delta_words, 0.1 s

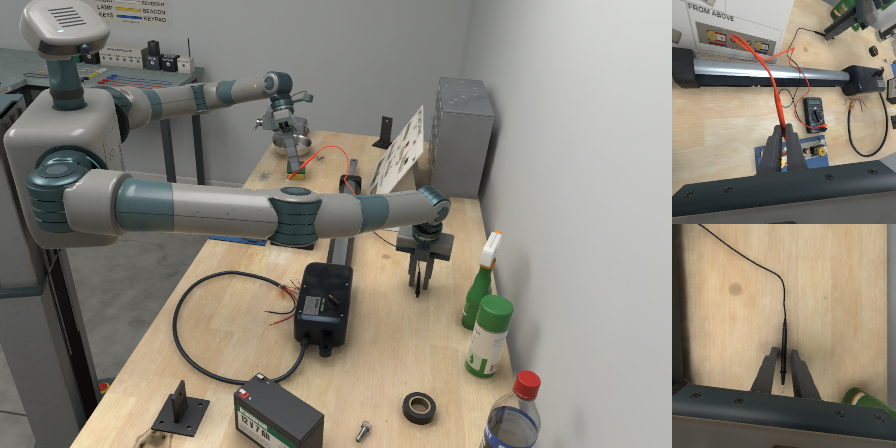R 257 803 1073, 6 98 20, 96 0 -29, 24. L -83 678 1452, 26 84 -49, -10 -48 -87, 8. Base. Camera 1721, 3 51 86, 100 -6 0

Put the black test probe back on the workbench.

R left 3 up 34 tipaway 0 L right 0 close 8 B500500500
